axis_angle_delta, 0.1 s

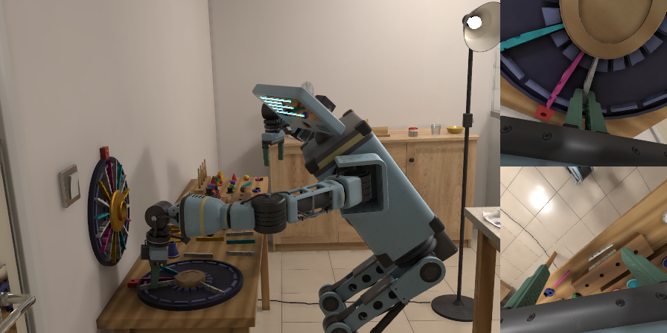R 340 -297 215, -1 0 -100, 48 88 0, 110. L 694 447 23, 17 5 -98, -33 95 -1, 6. Base. Camera 317 1809 678, 6 -97 -23, -100 -5 -5

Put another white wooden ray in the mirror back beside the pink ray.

right position: 0.0 0.0 0.0
left gripper: 1.6
base: 0.0 0.0 0.0
